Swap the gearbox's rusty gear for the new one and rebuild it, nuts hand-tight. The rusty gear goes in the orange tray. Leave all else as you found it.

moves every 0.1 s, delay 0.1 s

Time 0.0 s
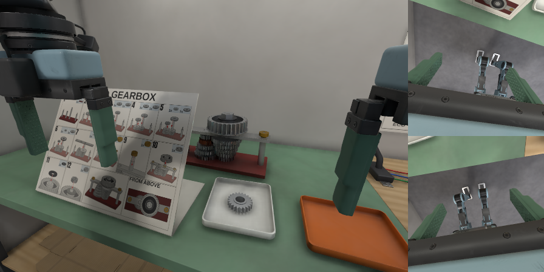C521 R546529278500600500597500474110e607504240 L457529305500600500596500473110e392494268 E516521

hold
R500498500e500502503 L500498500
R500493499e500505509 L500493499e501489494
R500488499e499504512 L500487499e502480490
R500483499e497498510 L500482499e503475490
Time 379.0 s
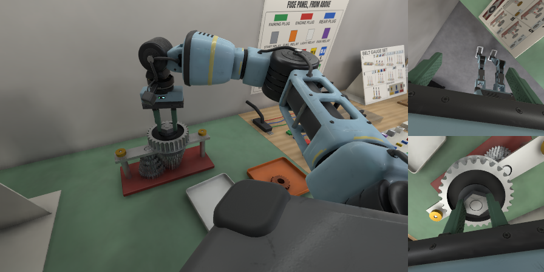C535 R472580370500600501400500493035e548533353 L399526222500600500559500581110e424483150 E446536

R500500501500503500515
hold
hold
hold
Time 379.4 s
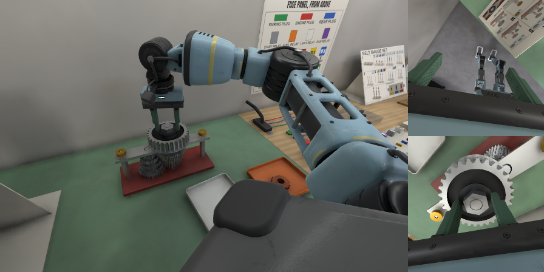C535 R472580370500600501400500495050e547533353 L399526222500600500559500581110e424483150 E446536

hold
hold
R500491500
R498482498500500501505
R488477488499499502500
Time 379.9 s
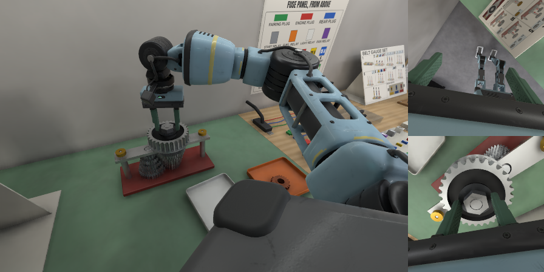C535 R472578370500600501400500496053e547532353 L399526222500600500559500581110e424483150 E446536

R477477477498497504500
R469481469498496506500
R464485464498495507500e480492497
R463487462497494507500e480492496
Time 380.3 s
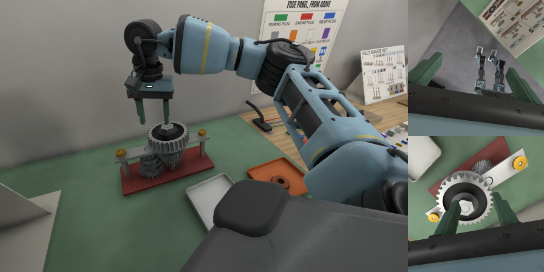C535 R461569360493600498401493491055e540529352 L399526222500600500559500581110e424483150 E446536

R463487462497494508500e479491495
R462488462498495508500 L500500500
R462487462498495508500
R463487462498494508500
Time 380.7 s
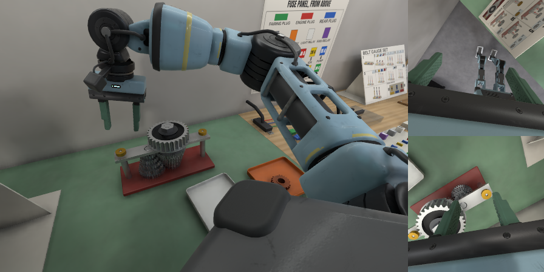C535 R445563342482598494403481483055e530525349 L399525221500600500559500581110e425482150 E446536

R463487462498494508500
R463487462498495508500
R463487463498495508500
R462487463499495509500
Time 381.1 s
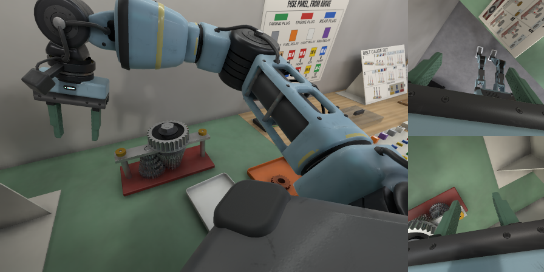C535 R427556323470595488409468475055e518523345 L399525222500600500559500581110e425482150 E446536

R462487462499495509500e473492485
R463486462499495508500
R463486462499495508500
R463487462499495509500
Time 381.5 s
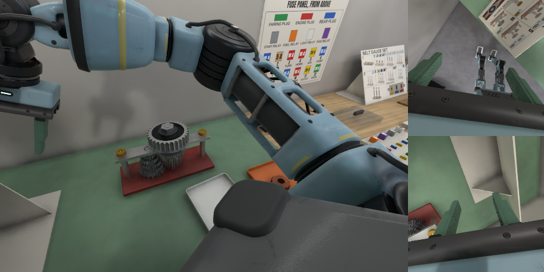C535 R413551308461591484414458469055e505520337 L399525222500600500559500581110e424483150 E446536

R466488465499495508500
R479492479500497505500
R493497493
hold
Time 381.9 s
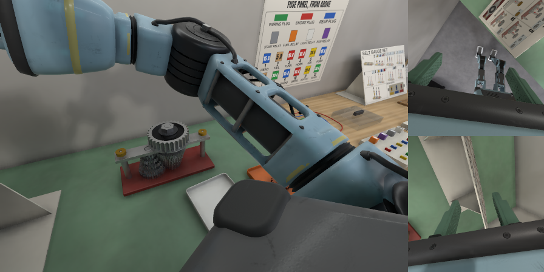C535 R401547296454587481420451465055e498520332 L399525222500600500559500581110e425483150 E446536

hold
hold
hold
R498509493
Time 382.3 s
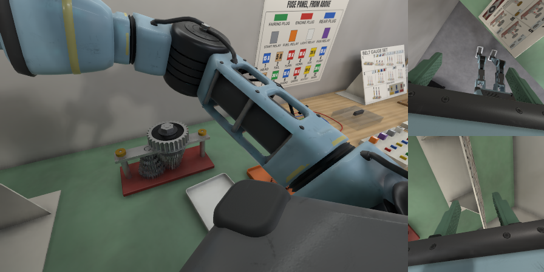C535 R401547296454587481421450465055e498520332 L399525222500600500559500581110e424483150 E446536

R497518486
R494521485
R492519488
R491519491
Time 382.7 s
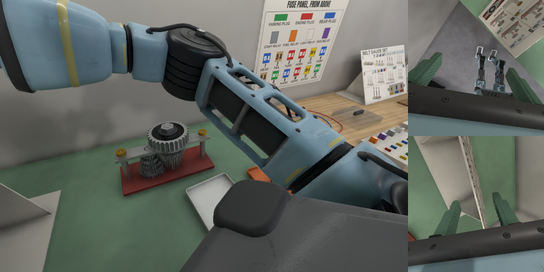C535 R399554291454587481420450465055e495523331 L399525222500600500559500581110e424483150 E446536

R491520495
R490519496
R491518496
R494510498
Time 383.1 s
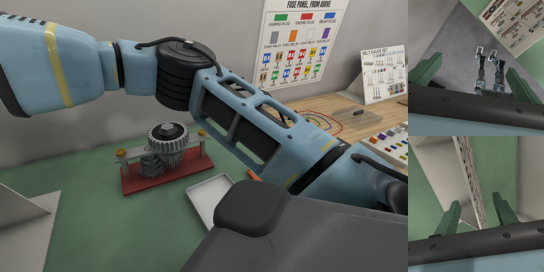C535 R395563289454587481420450465055e491527329 L399525222500600500559500581110e424483150 E446536

hold
R500500500
R501501500500500500460
R501501500500500500460
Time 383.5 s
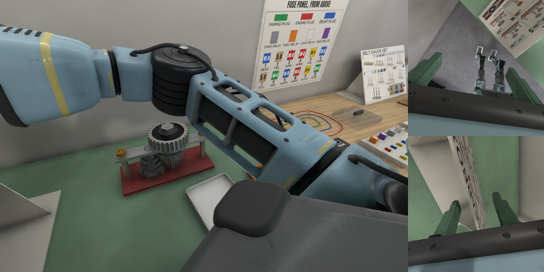C535 R394565288454587481421450465053e491527329 L399525222500600500559500581110e424483150 E446536

R500500500500500500460
R500500500500500500462
hold
hold
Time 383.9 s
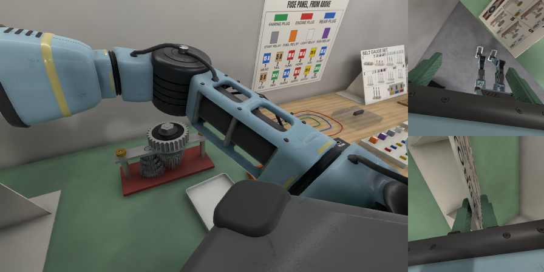C535 R394565288454587481421450465003e491527329 L399525222500600500559500581110e424483150 E446536

hold
hold
R500488500
R500478500
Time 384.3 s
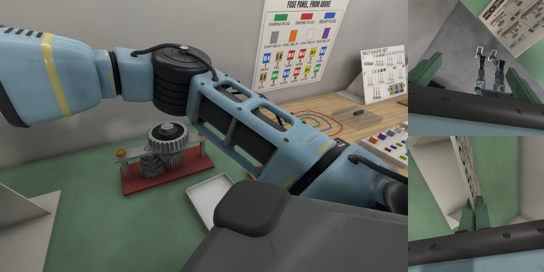C535 R395563288455587481420451465003e491526328 L399525222500600500559500581110e424483150 E446536

R503476501500496501500
R508483503500492501500
R514490506500487500500
R517495507500484500500
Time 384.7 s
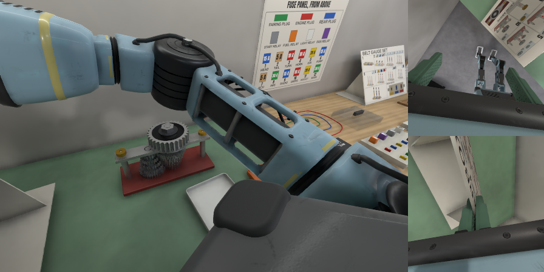C535 R399556290459587475426451453003e492525329 L399525222500600500559500581110e424483150 E446536

R518498507499482500500
R518497506499482501500
R518498506500483501500
R518499506500482500500
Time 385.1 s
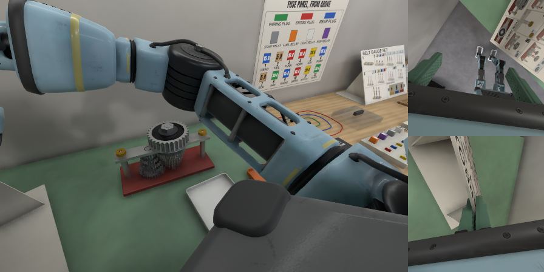C535 R406555292466587465440451437003e497528334 L399525222500600500559500581110e424483150 E446536

R518499505500482500500
R518500505500482500500
R517500505500482501500
R517499505499483501500
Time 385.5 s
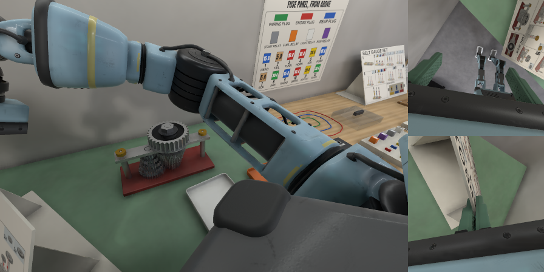C535 R414555295477587457460451422003e498531336 L399525222500600500559500581110e424483150 E446536

R517499504499483500500
R517499504500482500500
R517500503500482500500
R516500503500483500500
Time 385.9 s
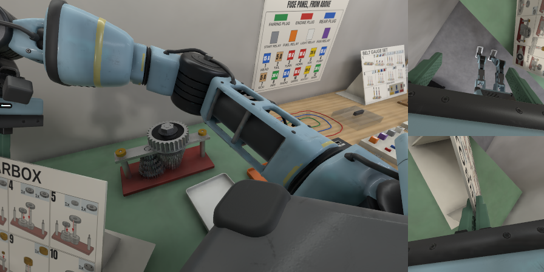C535 R423555297492587452486451414003e499532337 L399525222500600500559500581110e424483150 E446536

R516499503499482500500
R517499502499482500500
R517500502500482500500e500499500
R517501502500482500500e500497500
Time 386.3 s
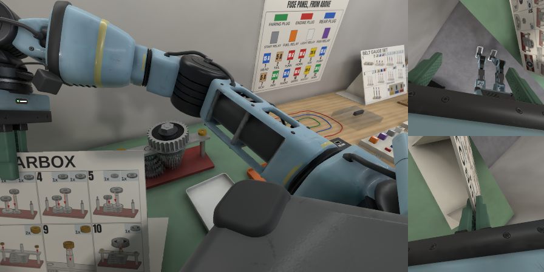C535 R429555298504587452508451413003e499533337 L399526222500600500559500581110e424483150 E446536

R517501501500483500500
R517502501500483500500e501499501
R514504501499484500500e503496501
R510508501499488500500e503494501
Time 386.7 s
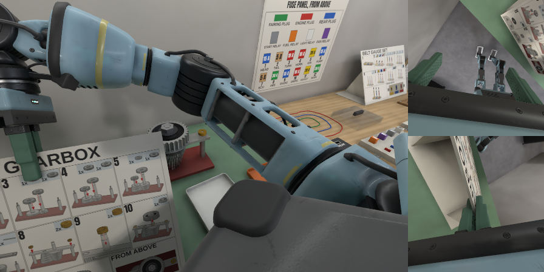C535 R437557299518587455532451419003e500532337 L399526222500600500559500581110e424482150 E446536

R506512500499494499500e505496502
R502514500e503500502
R501511500
R500503500
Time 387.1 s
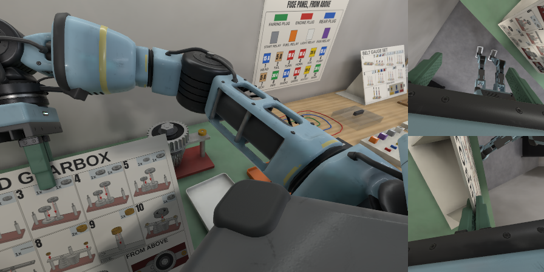C535 R438562299520587455535451420003e501532338 L399525222500600500559500581110e424483150 E446536

hold
hold
hold
R500501500
R500503500
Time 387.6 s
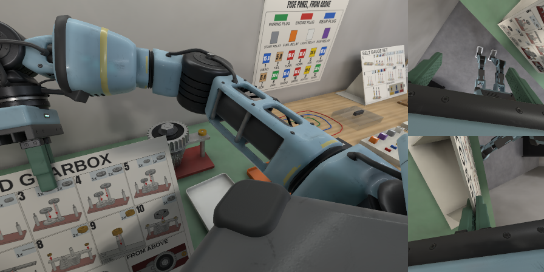C535 R437563299520587455534451420003e501532338 L399525222500600500559500581110e424483150 E446536

R500504501
R500504500
R500505500
R500505500
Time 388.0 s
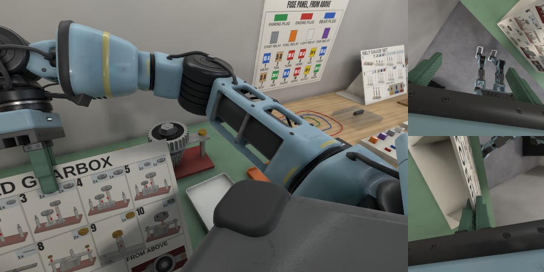C535 R437565299519587454535450421003e501533339 L399525222500600500559500581110e424483150 E446536

R500499500500500500500
hold
hold
R500499500500500499500
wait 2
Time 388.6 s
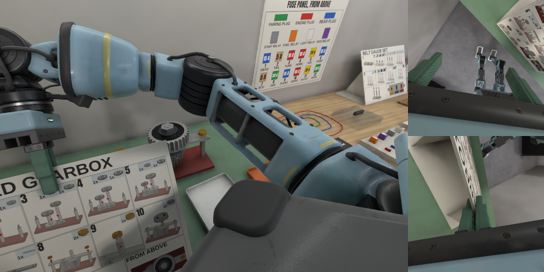C535 R437565299519587454535450421003e501533339 L399525222500600500559500581110e424483150 E446536

R501500500501500500540
R501500500501499499540
R500500500501499499540
R500500499500500500530
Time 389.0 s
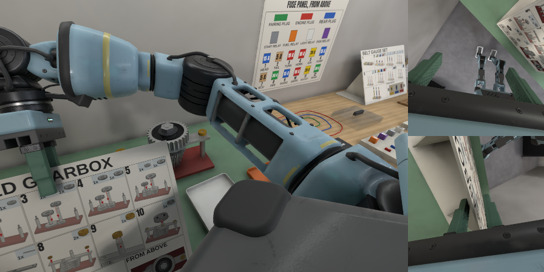C535 R437565299520587455535451420047e501533339 L399525222500600500559500581110e424483150 E446536

R500500500500500500500
hold
hold
R498491504
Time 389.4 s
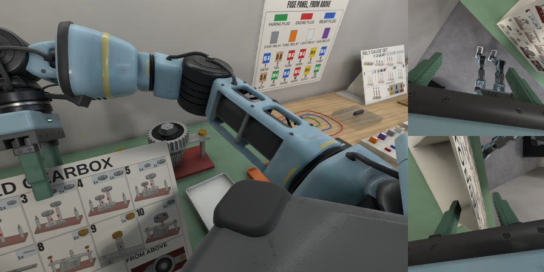C535 R437565299520587455535451420055e501533339 L399525222500600500559500581110e424483150 E446536

R495479511
R494471515
R494471515e495477490
R494471516e495471486 Le500500500
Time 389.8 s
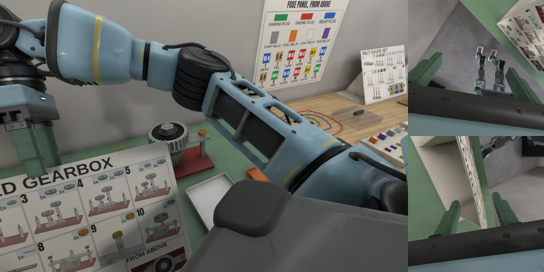C535 R435554304520587455535450421055e499526335 L399525222500600500559500581110e424483150 E446536

R493470516e492475484
R494473513e492479484
R495480511e492480484
R496481510e493478482
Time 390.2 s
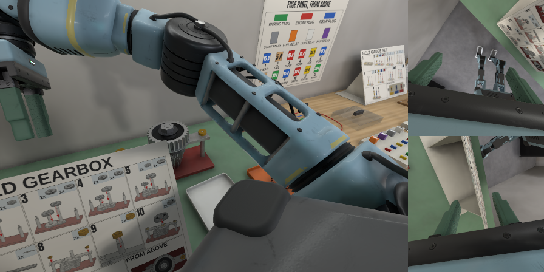C535 R432541311520587455535450421055e495516328 L399526222500600500559500581110e424483150 E446536

R497486508e495480483
hold
hold
hold
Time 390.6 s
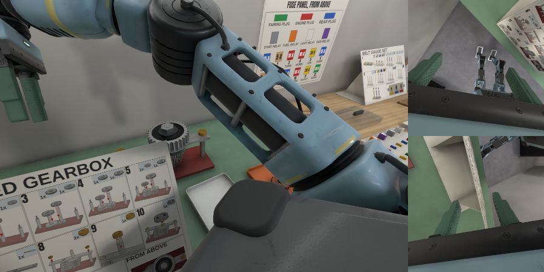C535 R431539312520587455535451421055e494511324 L399526222500600500559500581110e424483150 E446536

hold
hold
hold
hold
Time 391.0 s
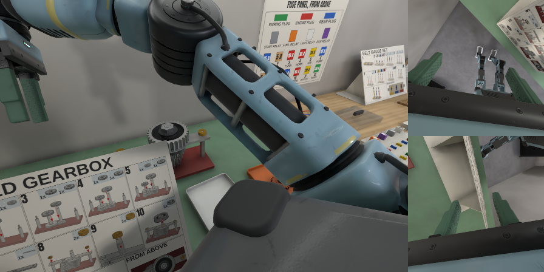C535 R431539312520587455535451420055e494511324 L399526222500600500559500581110e424483150 E446536

hold
hold
hold
hold
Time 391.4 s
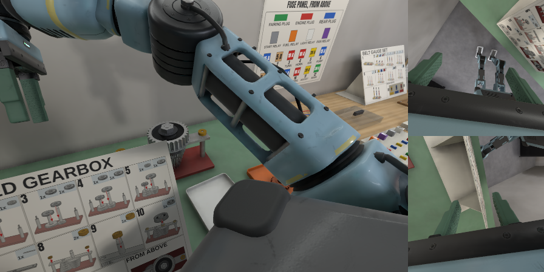C535 R431539312520587455535451420055e494511324 L399525222500600500559500581110e424483150 E446536

done
